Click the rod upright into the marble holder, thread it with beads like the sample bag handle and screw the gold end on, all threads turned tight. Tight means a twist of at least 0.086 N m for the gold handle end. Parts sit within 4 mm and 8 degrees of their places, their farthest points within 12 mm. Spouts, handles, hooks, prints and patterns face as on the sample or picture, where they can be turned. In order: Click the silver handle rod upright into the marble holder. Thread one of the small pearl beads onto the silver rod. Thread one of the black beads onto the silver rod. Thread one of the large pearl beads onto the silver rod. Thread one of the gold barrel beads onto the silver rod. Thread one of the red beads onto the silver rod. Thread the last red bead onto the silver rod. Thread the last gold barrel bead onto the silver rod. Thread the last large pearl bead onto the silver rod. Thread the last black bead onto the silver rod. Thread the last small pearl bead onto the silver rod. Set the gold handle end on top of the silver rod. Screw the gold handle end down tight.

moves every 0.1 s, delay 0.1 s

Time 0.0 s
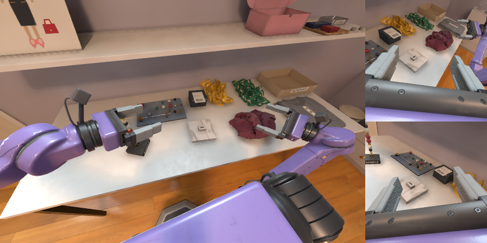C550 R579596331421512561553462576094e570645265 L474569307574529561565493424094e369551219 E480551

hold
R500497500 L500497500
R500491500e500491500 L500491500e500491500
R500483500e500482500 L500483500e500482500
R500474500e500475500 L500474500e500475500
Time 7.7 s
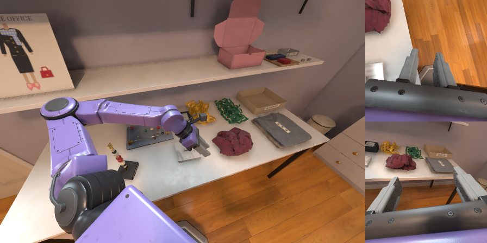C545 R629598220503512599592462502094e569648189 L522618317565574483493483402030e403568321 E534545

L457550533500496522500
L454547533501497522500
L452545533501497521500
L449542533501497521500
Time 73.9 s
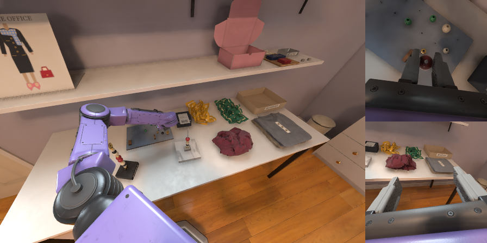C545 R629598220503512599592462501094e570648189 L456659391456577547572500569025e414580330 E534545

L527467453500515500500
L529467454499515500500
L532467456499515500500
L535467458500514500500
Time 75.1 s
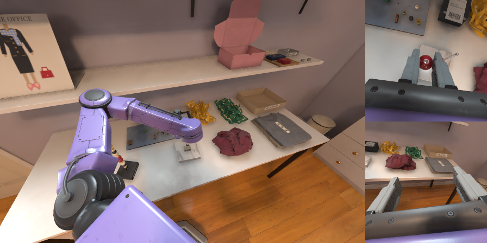C545 R629598220503512599592462501094e569648189 L496625352480576562595500530025e426566334 E534545

L527490504500505499500
L514496504500503499500
L505499502
hold
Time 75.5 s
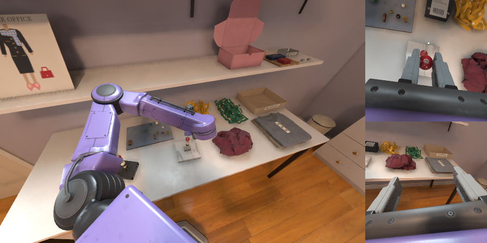C545 R629598220503512599592462501094e569648189 L507621352484576562597500525025e435563335 E534545

hold
hold
L498500507
L496499513
L494499521
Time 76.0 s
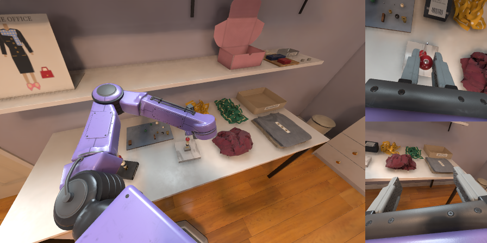C545 R629598220503512599592462501094e569648189 L507621352484577562597500524025e435564336 E534545

L493500525
L494502522
L496504515
L498506507
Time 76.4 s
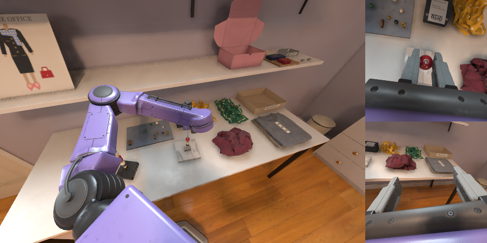C545 R629598220503512599592462502094e569648189 L505621360484577562597500524025e432565335 E534545

L499508503
L500514501
L500523500
L500535500
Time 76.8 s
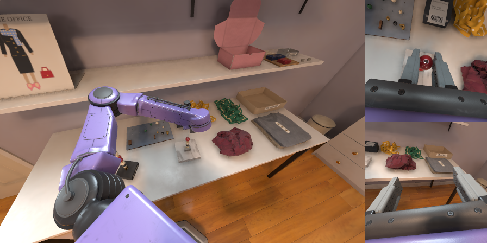C545 R629598220503512599592462501094e569648189 L505624362484576563597500524025e431566335 E534545

L500543500
L500546500e506523503
Re501501500 L500543500e505523503
L500532499
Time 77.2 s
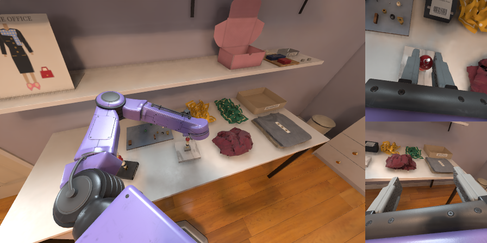C545 R629598220503512599592462502094e570648189 L505639362484576562597500524026e434574336 E534545

L500521499
hold
L500504500500500500517
hold
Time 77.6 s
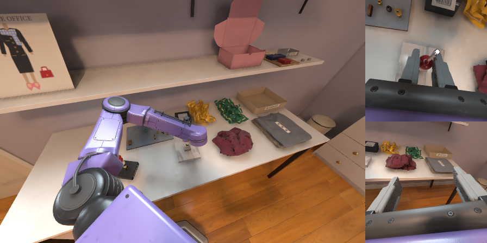C545 R629598220503512599592462501094e570648189 L505647362484576563597500524025e435577337 E534545

hold
hold
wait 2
L500499493
L500499485
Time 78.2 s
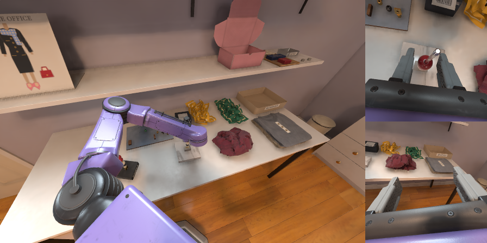C545 R629598220503512599592462501094e569648189 L505647362484577562597500524042e435577337 E534545

L498499472
L494500464500499500500
L479502465500497500500
L464505473500494500500
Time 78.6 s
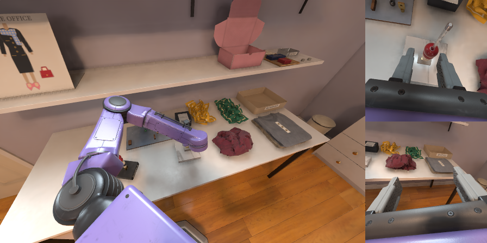C545 R629598220503512599592462501094e569648189 L504647354484577562597500524042e435576337 E534545

L448509486500491500500
L439511497500488500484
L437513509500485500500
L439514519500483500500
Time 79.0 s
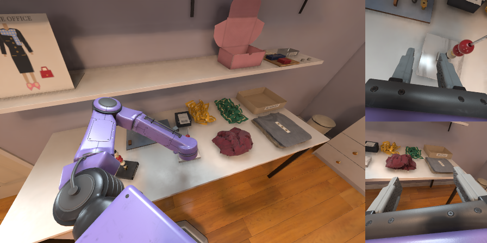C545 R629598220503512599592462502094e569648189 L488649348479576561594500534038e424577334 E534545

L445516530500482501500
L451516539500481501500
L459516547500481501500
L465516552500480500500
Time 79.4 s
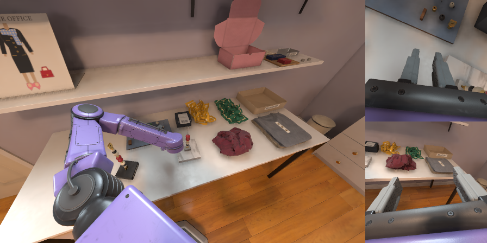C545 R629598220503512599592462502094e570648189 L466655359464576554583500555026e409579327 E534545

L471515556500481500500
L476514557500481500500
L481515557500483500500
L484517555500484500500
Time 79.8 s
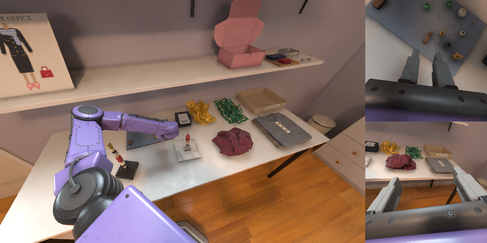C545 R629598220503512599592462501094e570648189 L457660376454576545570500571026e411580328 E534545

L486521549501486499500
L487525541501489499500e525518510
L488528531501492499500
L490530521500495500500
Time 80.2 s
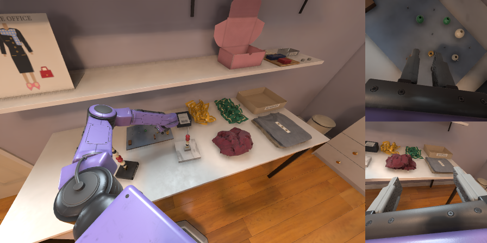C545 R629598220503512599592462501094e569648189 L451667394446577536555500583026e421584332 E534545

L493529513
L495527507
L497522504
L498517502
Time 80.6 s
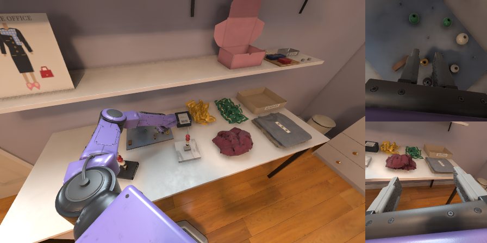C545 R629598220503512599592462501094e569647189 L447679400445576533551500586026e427591334 E534545

L500510500
hold
hold
hold
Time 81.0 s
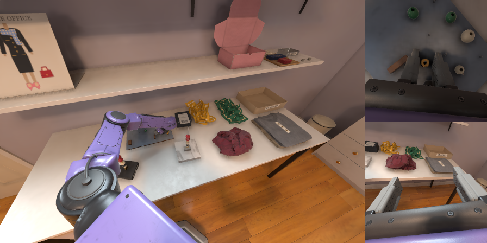C545 R629598220503512599592462501094e570648189 L447682400445577533552500586026e428592334 E534545

hold
hold
L499500501500500500474
hold
hold
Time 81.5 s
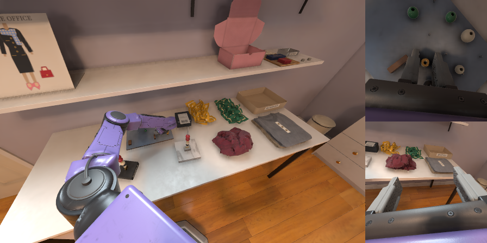C545 R629598220503512599592462501094e570648189 L447682400445577533552500586014e428592334 E534545

hold
L500499500
L500493500
L500484499
L501470496500501500500
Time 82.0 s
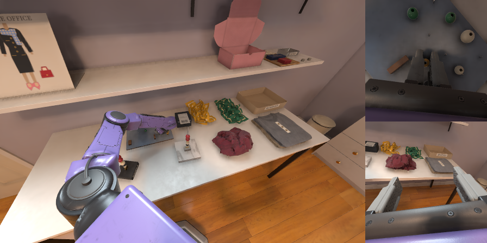C545 R629598220503512599592462501094e570648189 L447682401445577533552500585014e428592334 E534545

L504458492500503500500
L509453481500507500500
L515454470500511500500
L521459459500515500500
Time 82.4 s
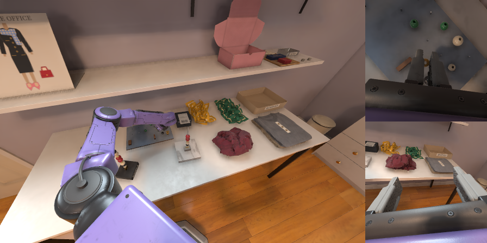C545 R629598220503512599592462502094e570648189 L448669398447577536555500583014e421585332 E534545

L525463453500518501500
L528466451500519501500
L530466452499519501500
L531466453499519500500
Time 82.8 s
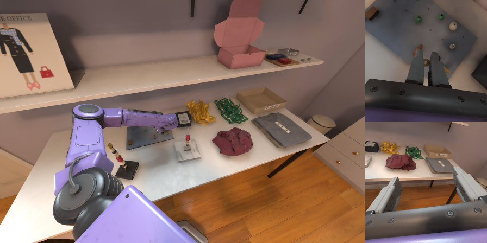C545 R629598220503512599592462501094e570648189 L457655383455576546571499570014e411579328 E534545

L534466454499518500500
L536466456500518500500
L540466458500517501500e509492506
L544466463500516501500
